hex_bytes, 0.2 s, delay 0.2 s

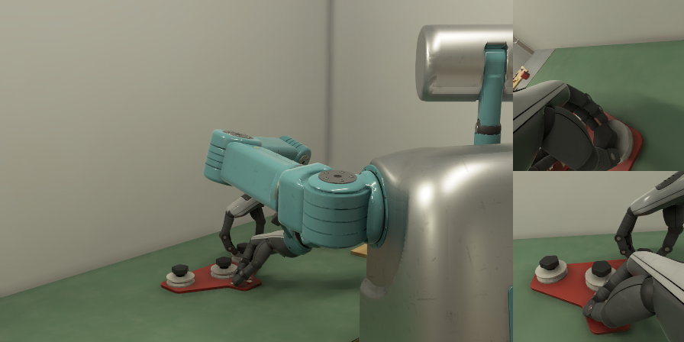R -41 532 1323, -63 75 -21, -33 -1 94, 0, tips 18 42 124, 17 51 125, 6 45 63. L -32 512 1465, 0 100 0, 93 0 38, 37, tips 15 -21 124, 24 -72 126, 6 -73 125. Base. Camera 550, 0 23 97, 100 1 0

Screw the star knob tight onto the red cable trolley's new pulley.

800800800800800800FFF8008008008008008008008008008028057F87F7810749C158017E480080082580080080E7FF800800800
